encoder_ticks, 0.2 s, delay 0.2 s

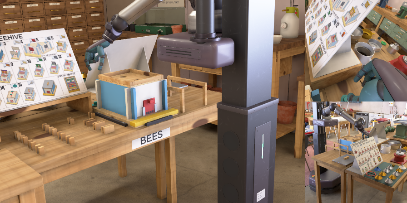R joints 28 76 46 65 -7 38 -48, 673 81 182, -22 23 -95, 74 67 -1, 16, tips 15 25 124, 15 68 125, 6 43 73, -10 40 65, -22 39 59. Torso joints 812. Base. Camera -789 969 501, 74 -62 -28, -65 -76 -5
2370,2911,2571,2788,1973,2483,1503,16,15,25,124,15,68,125,6,43,73,-10,40,65,-22,39,59,812,0,0,2048

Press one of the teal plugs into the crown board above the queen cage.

2323,3067,2576,2624,1965,2528,1414,21,15,22,124,14,72,125,6,43,74,-10,40,66,-21,39,60,812,0,0,2048
